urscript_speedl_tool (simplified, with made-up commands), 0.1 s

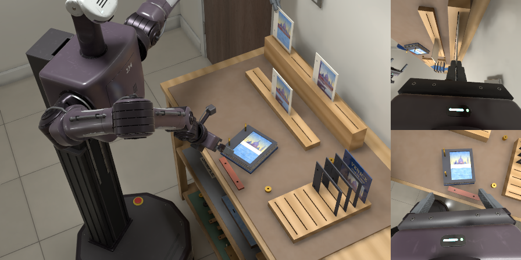R -11 1345 1138, 44 83 35, 72 -9 -68, 110. L 243 1236 1733, 30 71 -64, 91 0 42, 2. Base. Camera 1498, -4 74 67, 100 6 0

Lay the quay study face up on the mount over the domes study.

right: speedl(in_tool([0.000, 0.000, 0.000, 0.00, 0.00, 0.00]), a=5)
right: rq_move(0)
left: speedl(in_tool([-0.165, -0.079, -0.033, 0.27, -0.12, -0.41]), a=5)
left: rq_move(254)
set_base([0.000, 0.000, 0.00])
